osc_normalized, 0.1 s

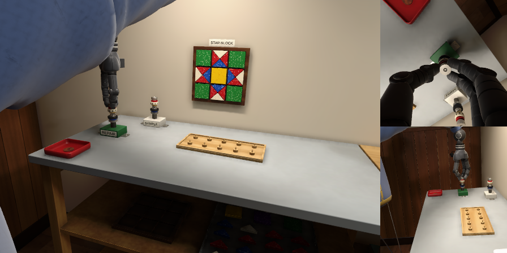R 620 330 124, 0 0 -100, 43 90 0, 13, tips 0 -18 176, 15 16 178, -15 18 178. Camera 105 -457 331, 74 60 -31, 64 -77 3

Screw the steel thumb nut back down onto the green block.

[-0.009, 0.003, 0.004, -0.001, 0.001, -0.291, 1.00, 0.000, 0.000, 0.000, 0.000, 0.000, 0.000, 0.000, 0.000, 0.000]
